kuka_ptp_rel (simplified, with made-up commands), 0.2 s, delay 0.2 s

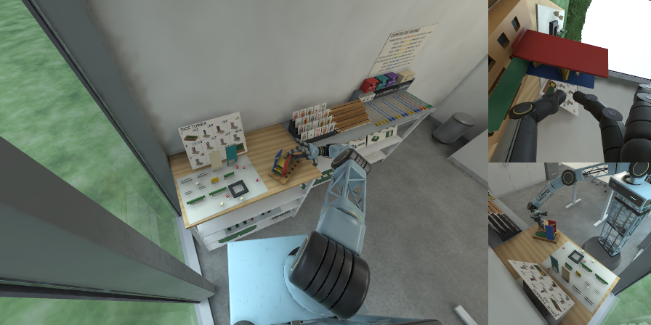R joints 40 102 22 35 42 105 -146, 763 -180 144, 0 100 -3, -17 3 99, 12, tips 0 -19 175, 30 122 160, 0 16 178, -30 122 159. Torso joints 762. Camera 14 196 1086, 60 -6 -80, -10 -100 0

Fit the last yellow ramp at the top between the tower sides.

PTP_REL {A1 -0.17, A2 -4.19, A3 0.85, A4 6.47, A5 0.41, A6 -3.24, A7 -0.45}
GRIP(29.1)
SET_thumb({thumb_x 0.0, thumb_y 0.0, thumb_z -1.0})
SET_middle({middle_x 0.0, middle_y 1.3, middle_z -0.6})
